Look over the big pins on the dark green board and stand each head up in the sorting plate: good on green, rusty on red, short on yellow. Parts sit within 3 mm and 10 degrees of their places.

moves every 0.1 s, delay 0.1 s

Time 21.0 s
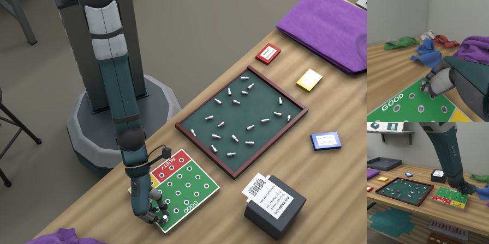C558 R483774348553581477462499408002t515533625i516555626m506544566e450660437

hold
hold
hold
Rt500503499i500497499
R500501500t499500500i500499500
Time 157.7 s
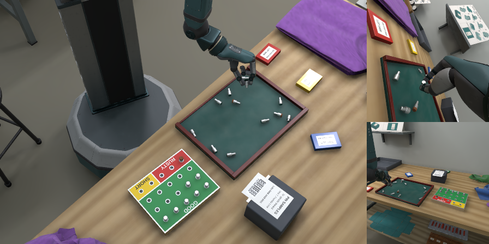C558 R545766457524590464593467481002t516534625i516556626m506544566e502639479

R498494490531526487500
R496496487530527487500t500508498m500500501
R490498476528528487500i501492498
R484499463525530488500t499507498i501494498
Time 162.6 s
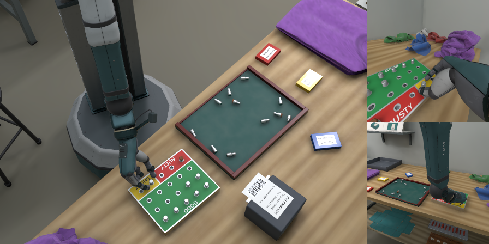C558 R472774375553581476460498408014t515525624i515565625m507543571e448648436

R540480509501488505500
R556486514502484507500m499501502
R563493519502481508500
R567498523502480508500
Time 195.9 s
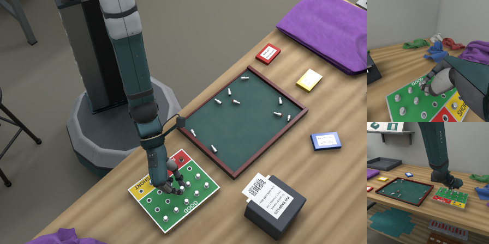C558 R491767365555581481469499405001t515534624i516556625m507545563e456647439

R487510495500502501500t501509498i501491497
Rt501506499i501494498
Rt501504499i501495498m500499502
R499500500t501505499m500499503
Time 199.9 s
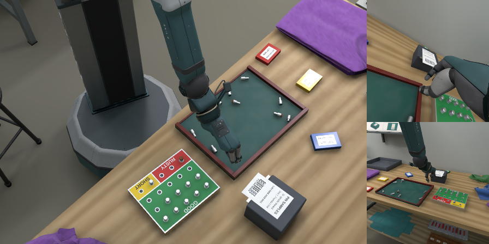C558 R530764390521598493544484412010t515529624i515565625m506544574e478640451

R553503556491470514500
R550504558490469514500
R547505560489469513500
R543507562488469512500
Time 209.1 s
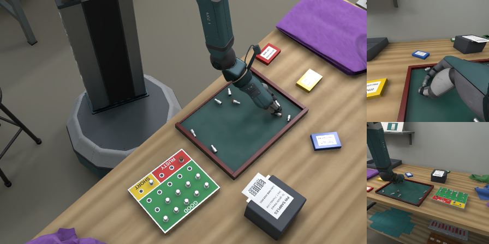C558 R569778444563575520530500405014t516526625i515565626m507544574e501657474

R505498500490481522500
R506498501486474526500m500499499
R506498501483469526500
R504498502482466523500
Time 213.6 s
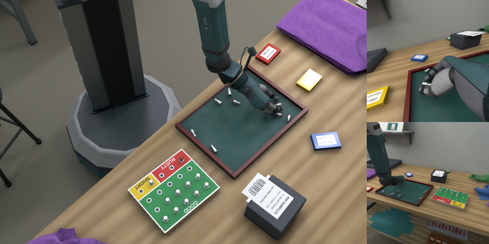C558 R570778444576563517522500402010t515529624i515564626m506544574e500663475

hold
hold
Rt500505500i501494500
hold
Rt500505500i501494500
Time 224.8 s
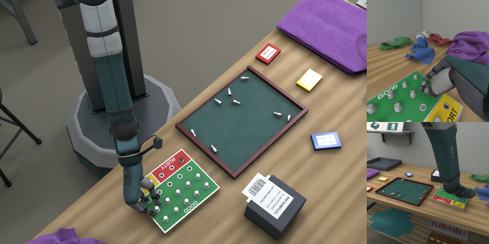C558 R477774356555579473457499410006t514531624i516560626m507544567e448657436

R500492500t501494500i500506500m500500502
R503483502500499501500t501490500i500511500m500499503
R519479514500492505500t501493500m499499505
R537482528500485510500m499500505
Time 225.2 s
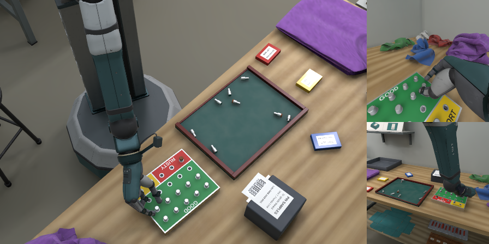C558 R477771356555579473458499409016t514525624i515566626m507544568e448653436

R549487538499479513500
R554491545499476515500m500500502
R555494550499474516500m500500502
R554496553498473515500
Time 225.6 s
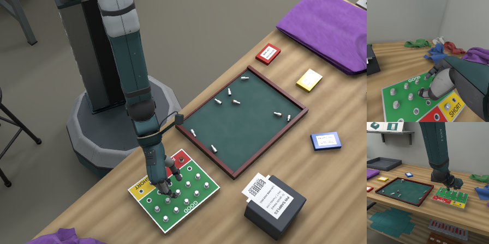C558 R494766370546587486483493402022t515521624i515573626m506543573e458643440

R551498556497473515500
R549499559497472515500
R546500561496471515500
R543501564496470515500
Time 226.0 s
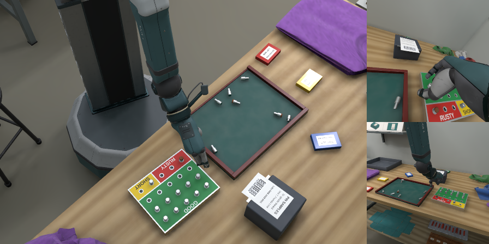C558 R513765392529596496523489403022t515521624i515573626m506543574e471636447

R539503567495470515500
R536505568494469514500
R532507570494468514500
R528510571493468514500
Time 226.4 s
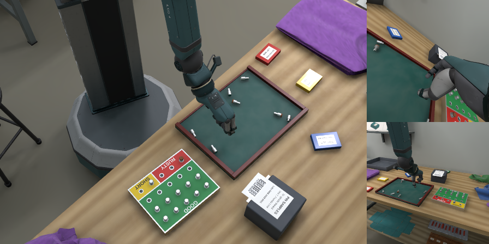C558 R527766418510599497562491422022t515521624i515573626m506543574e484632458

R521514566494470512500
R516517557494475509500
R510516536497484505500
R505512517499493502500
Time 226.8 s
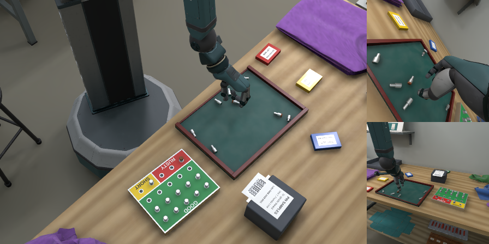C558 R534770441496599489587498451022t515521624i515573626m506543574e495633470

R502506505
hold
hold
hold
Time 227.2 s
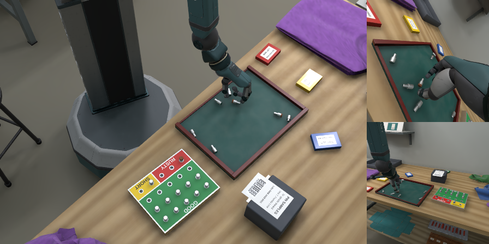C558 R536774447494599487592500460022t515521624i515573626m506543574e497635472

R503504499
R506508497
R505510498
R502508499
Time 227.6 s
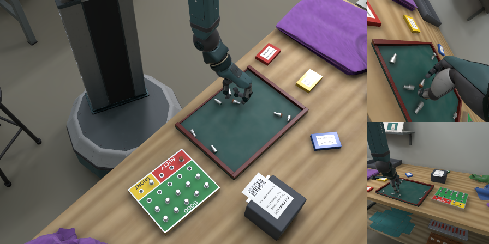C558 R537776447494599487592500460022t515521624i515573626m506543574e497637472

hold
R500501500
hold
hold
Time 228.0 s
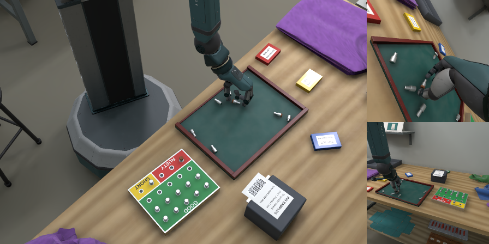C558 R538778446495599487592500460022t515521624i515573625m506543574e498639472

Rt500505500i499495500
Ri500495500
Rt500505500i500494500
Rt500505500i500494500
Rt500504500i500494500
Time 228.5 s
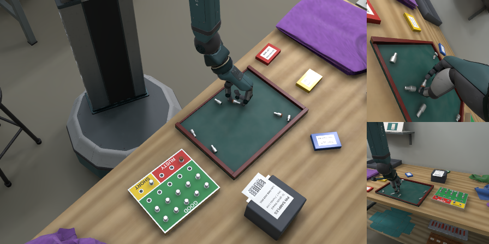C558 R538778447495599487592500460016t515525624i515569626m506543574e498639472

Rt500504500i500493500
R499501499501501500500t500501499i500497499m500500499
R499501497505508498500
R499501495510517495500
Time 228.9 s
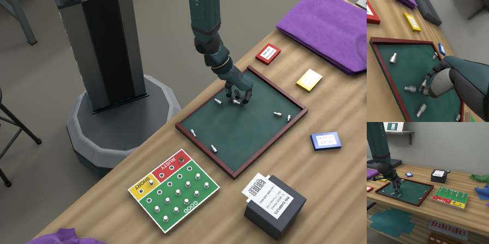C558 R538778446495599488591500459013t515527625i515566626m506543574e498639472

R499500494516527490500t500501500m500500499
R499500493518533485500
R498501493518536481500
R496502494517535478500
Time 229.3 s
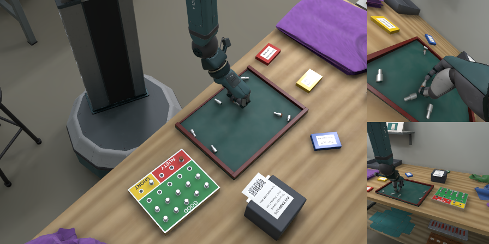C558 R538778445511599509568499427014t515526624i515565625m506544573e496640469

R495502496515533474500
R494503498513531472500
R494504500510523475500
R495504500506515480500
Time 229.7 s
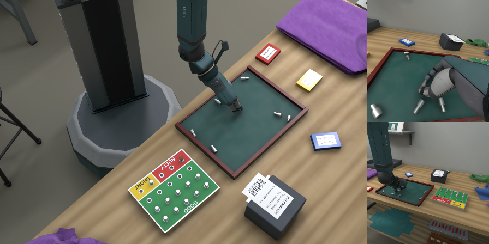C558 R538778444550585516529500404014t515526625i515565625m506544573e495646467

R497502500502508488500
hold
R500501499
hold
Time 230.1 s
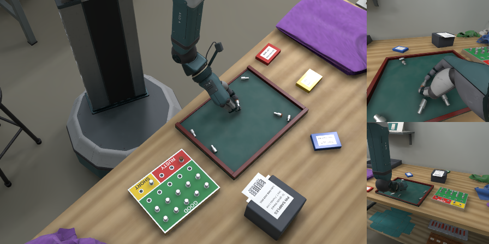C558 R538778444564576513519500402014t515526625i515565625m506544573e495652466

Ri500499500
R501500499t500501500i500499500
R501498499t500499500i500501500
R500493499t500497500i500504500
R500488500t500495500i500506500
R500490500t500495500i500507500m500500501
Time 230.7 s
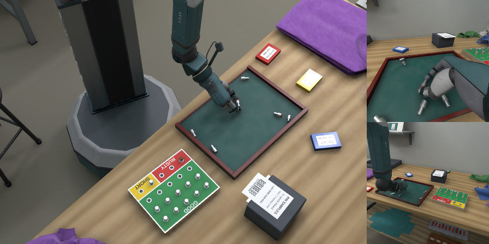C558 R538777444563576512519500402016t515524625i515566625m506544573e495651466

R500495500t500497500
R500499500t500499500i500502500
hold
Rt500507500i500495500
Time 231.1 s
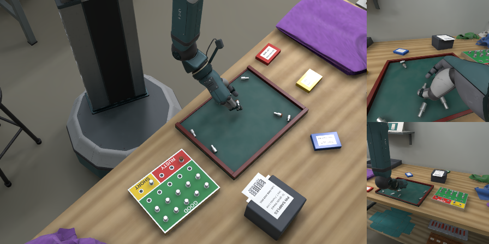C558 R538774444563576512519500402023t515520625i515573626m506544574e495648466

R500499500497497503500
R501497501492492506500i500494500
R502495502484485511500t500502500
R502495503478478515500t500501500
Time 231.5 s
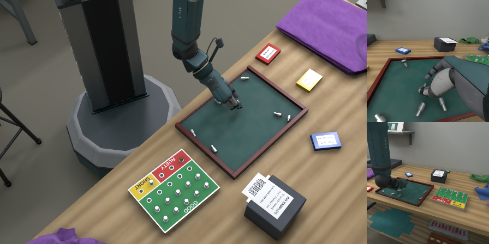C558 R538774444558581511527494404014t515527625i515568626m506544574e495647466

R503496504473473519500t500502500i500497500
R503497505470470521500
R503498506469469521500i500499500
R503499506468469521500i500499500
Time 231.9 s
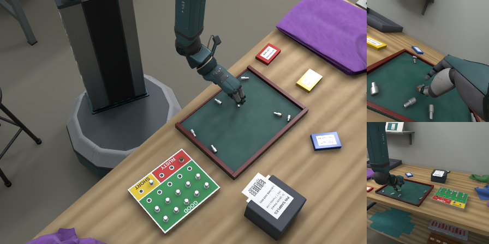C558 R538773445533594494564473429011t515528625i516565626m506544574e496644468

R502501507468469521500
R501502507468469520500
R501503508468470520500
R500504507468470519500
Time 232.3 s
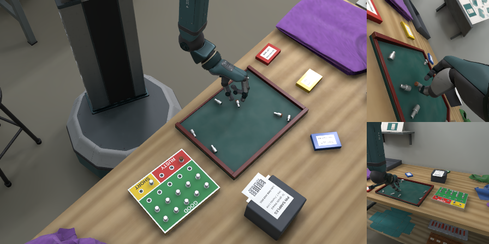C558 R538773446515591460594474477011t515529625i516564626m506544574e498643471

R499504506470473517500
R499505505474477515500
R499504503483485510500
R499503502491492505500
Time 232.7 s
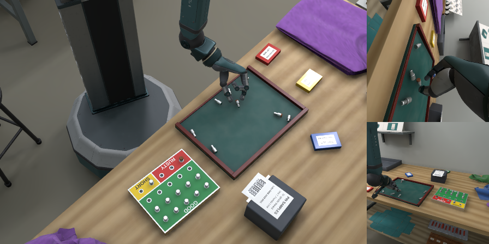C558 R537774447515572433598497518010t515529625i516564626m506544574e501646475

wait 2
R500500499500500500500
hold
R500500500
hold
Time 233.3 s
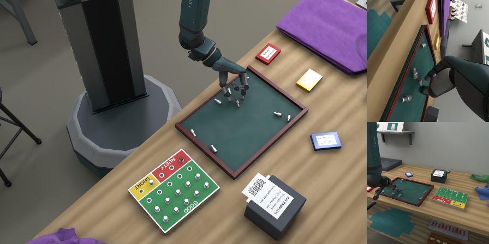C558 R537775447516569430597500522010t515529625i516564626m506544574e501647475

R501504501
R503508500
R502509500
R501507500
R500504501
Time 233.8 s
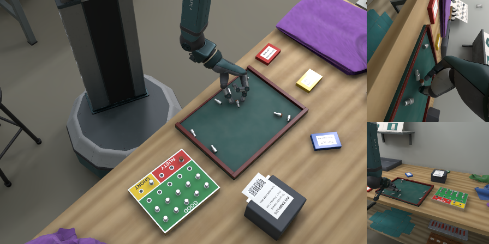C558 R538777447516569430597500522010t515529625i516564626m506544574e501650475

hold
hold
hold
R499502501493497496500t500506500i500494500
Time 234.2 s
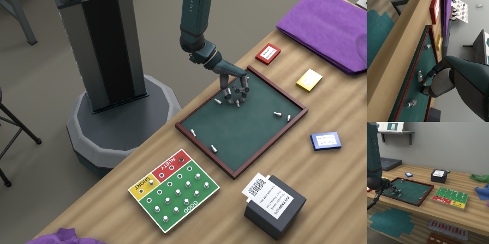C558 R538778447516569430597500523010t515529625i516564626m506544574e501651475

R498505501487495493500
R498505501489496494500t500506500i501493500
Rt501506500i501493500
Rt501506499i501492499
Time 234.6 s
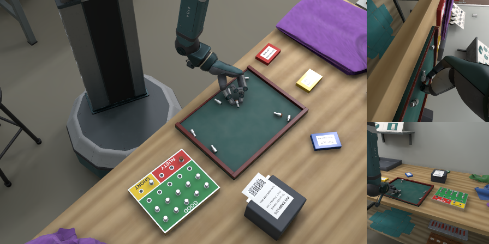C558 R538779448524559423596496527003t514534625i516559626m506544574e502657476

Rt502503499i501495498
Rt502507498i502492497m500500499
Rt502511497i502488496m500500497
R499501500t502512496i502487495
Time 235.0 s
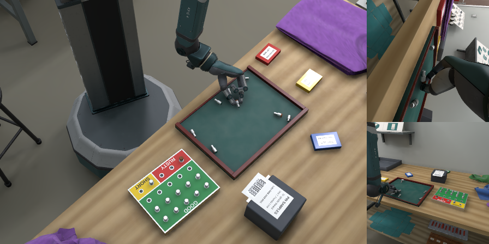C558 R538779447525558423596496527001t514535625i516558626m506544573e502658476

R499498500t502512496i502486495m500500497
R499493500m500500497
R501487499502501499500t502510497i502489497m500500497
R501483499505503498500t501507498i501492498m500500497
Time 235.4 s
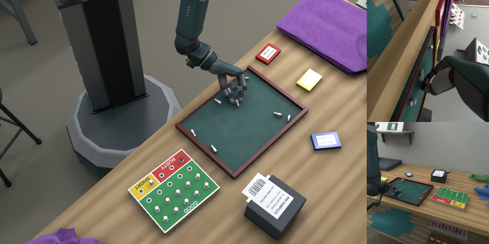C558 R538777448524559423596496527000t514535625i516557626m506544569e502657476

R502481498514509494500t501506498i501493498m500500497
R503480496524515490500
R503482494530520487500
R502484494532522486500
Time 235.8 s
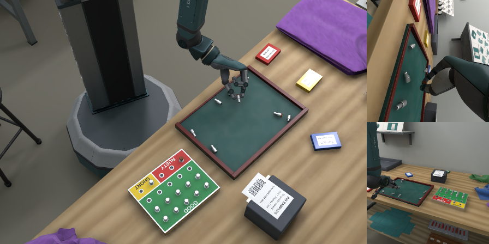C558 R539770447520574435598482510001t514534625i516557626m506544566e501647475

R502487493531523485500
R502488492531524485500
R501490491531525485500
R499491491530525485500
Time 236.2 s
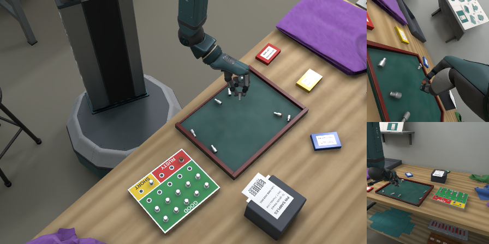C558 R540766445521592466588467466001t514534625i516557626m506544566e498639472

R497494489529526485500t501508498m500500501
R495495487528527484500
R490497479527529484500
R482499469525530485500
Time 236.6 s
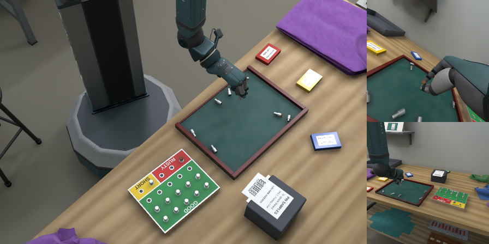C558 R539763442535593495561473425001t514534625i516557626m506544567e495635469

R473500457522531486500t501509498i501492498m500500499
R465501450518531487500t501510497i501491497m500500498
R457502445514528490500t502511497i502489496m500500497
R451503444509525492500t502512497i502488496
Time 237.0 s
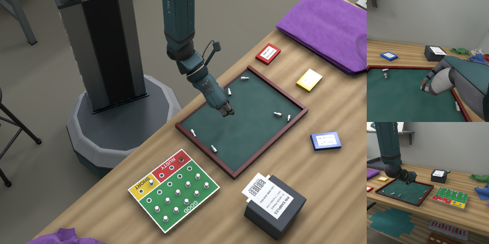C558 R529763425553585503519491402001t514535625i516557626m506544566e487635460

R447503445505522495500t502513496i502488496m500501498
R445503447502518498500
R442504450500516500500m500501499
R441505453499515500500t501512496m500500499
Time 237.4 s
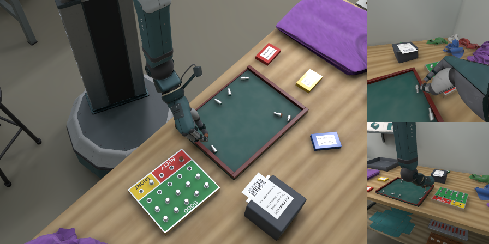C558 R508764403558581492490498401001t514535625i516557626m506545564e473637448

R443509461499513501500
R450512468500511501500
R468512481500507501500
R486510492
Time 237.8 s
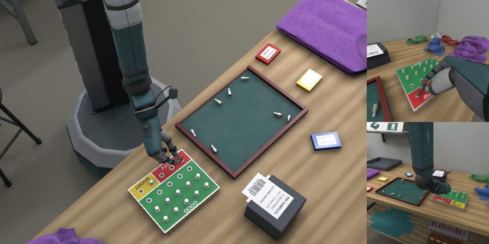C558 R488768388555581483472498404001t514535624i516557626m506545563e459640441

R496506498
Rt502509498i502490497
Rt501506499i501493498m500500501
Rm500499502
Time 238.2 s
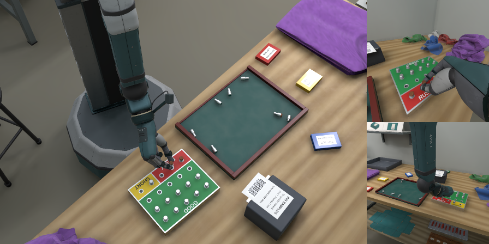C558 R486770387555582482471498404001t514535625i516557626m506545563e457643439

R500500500m500499503
R501504500
R500507500
R500506500
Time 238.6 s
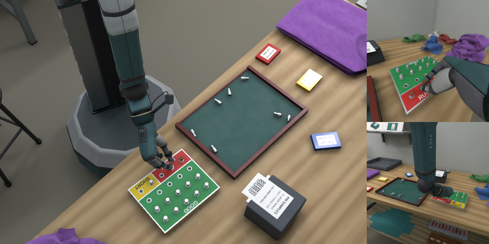C558 R486772387555582482472498404001t514534625i516557626m506544566e457644439

hold
hold
hold
R500502500
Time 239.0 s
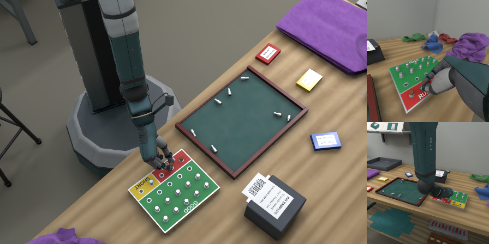C558 R486772387555582482472498404001t514534625i516557626m506544566e457645439

R500504500
R500504500
R500503500
R500502500
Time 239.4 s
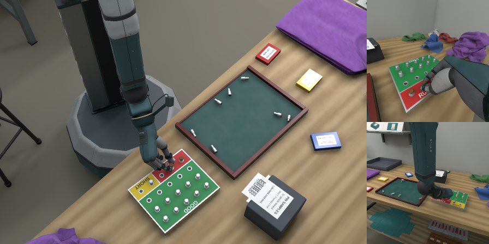C558 R486774387555582482472498404001t514534625i516557626m506544566e457647439

hold
hold
R500501500t501504499i501497499
Rt499500500i500499500
Rt500498500i500502500
